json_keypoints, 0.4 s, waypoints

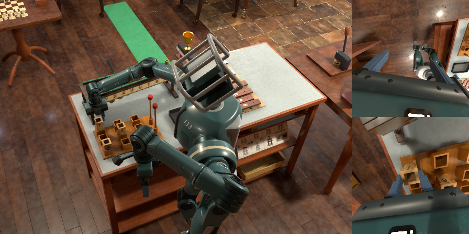R 528 -378 117, 0 0 -100, -95 -31 0, 41. L 292 297 511, 0 0 -100, 0 -100 0, 110. Base. Camera 283 1056 1577, -8 -70 -71, -100 9 2
{"right": {"points": [527.4, -378.4, 237.0, 556.6, -369.0, 117.1, 498.6, -387.8, 117.0]}, "left": {"points": [292.0, 296.6, 631.2, 292.0, 231.6, 511.2, 292.2, 361.6, 511.2]}, "base": [0.0, 0.0, 0.000]}

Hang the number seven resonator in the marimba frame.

{"right": {"points": [525.5, -379.2, 309.8, 550.1, -371.1, 189.7, 500.0, -388.2, 190.0]}, "base": [0.2, 0.1, 0.000]}
